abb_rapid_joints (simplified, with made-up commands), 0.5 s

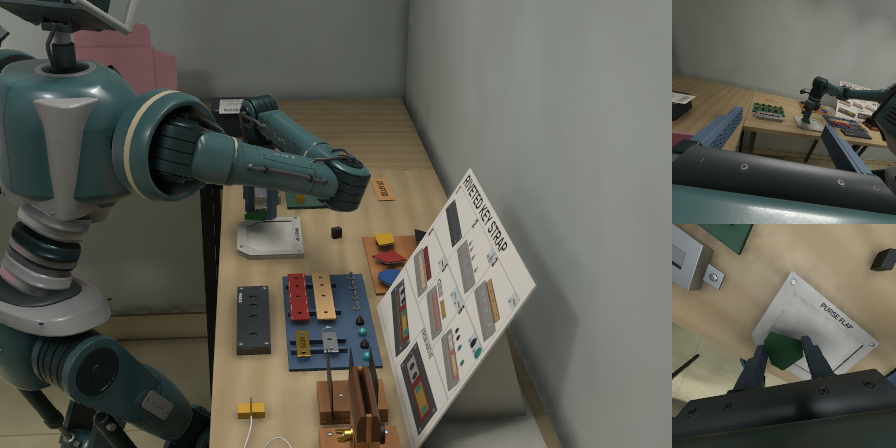R joints 66 32 -73 109 -107 100 73, 405 -95 49, -1 0 -100, 0 -100 0, 48. L joints -20 39 60 117 131 -85 132, 307 377 263, 55 -83 -7, -83 -56 3, 110. Torso joints 320. Base. Camera -1020 -1356 882, 73 55 -41, 60 -80 1
T_ROB_R: MoveAbsJ [66.4,31.5,-73.0,109.5,-107.1,100.1,73.5], v10, fine, tool0;
T_ROB_R: g_MoveTo 48.1;
T_ROB_L: MoveAbsJ [-20.5,39.3,60.5,117.1,131.2,-84.9,132.2], v10, fine, tool0;
T_ROB_L: g_MoveTo 110.0;
Set_torso [319.8];
Set_base [0.0,0.0,0.0];

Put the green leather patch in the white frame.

T_ROB_R: MoveAbsJ [64.2,32.5,-74.5,108.6,-109.6,97.6,71.9], v50, fine, tool0;
T_ROB_R: g_MoveTo 43.3;
